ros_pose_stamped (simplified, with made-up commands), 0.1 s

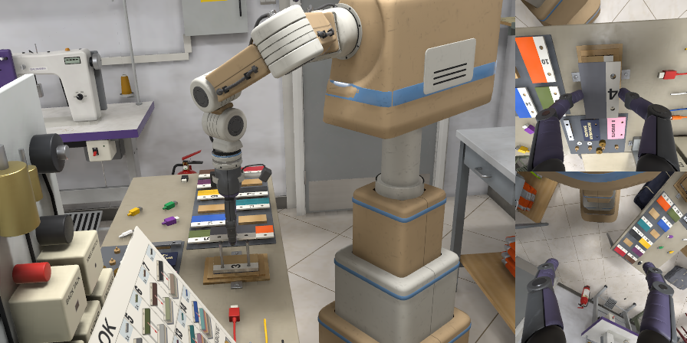R 283 30 527, 0 0 -100, 0 100 0, 126, tips 0 -74 146, 0 74 147. L 16 532 98, 0 1 -100, -81 58 1, 50, tips 0 33 146, 0 -33 146. Base. Camera -804 1058 623, 75 -55 -38, -61 -79 -6
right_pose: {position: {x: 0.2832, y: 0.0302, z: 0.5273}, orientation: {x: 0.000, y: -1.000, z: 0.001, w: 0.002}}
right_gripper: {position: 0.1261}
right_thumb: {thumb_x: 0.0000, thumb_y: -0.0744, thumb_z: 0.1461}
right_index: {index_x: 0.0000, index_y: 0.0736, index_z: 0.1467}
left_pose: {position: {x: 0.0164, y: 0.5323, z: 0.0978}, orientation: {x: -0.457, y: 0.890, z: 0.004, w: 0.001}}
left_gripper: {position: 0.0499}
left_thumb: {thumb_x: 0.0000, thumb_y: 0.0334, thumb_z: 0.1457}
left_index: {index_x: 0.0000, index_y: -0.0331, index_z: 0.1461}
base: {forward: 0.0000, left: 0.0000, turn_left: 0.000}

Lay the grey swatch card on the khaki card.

right_pose: {position: {x: 0.2832, y: 0.0300, z: 0.5273}, orientation: {x: 0.000, y: -1.000, z: 0.001, w: 0.002}}
left_pose: {position: {x: 0.0158, y: 0.5317, z: 0.0933}, orientation: {x: -0.457, y: 0.890, z: 0.004, w: 0.001}}
left_gripper: {position: 0.0351}
left_thumb: {thumb_x: 0.0000, thumb_y: 0.0150, thumb_z: 0.1410}
left_index: {index_x: 0.0000, index_y: -0.0080, index_z: 0.1391}
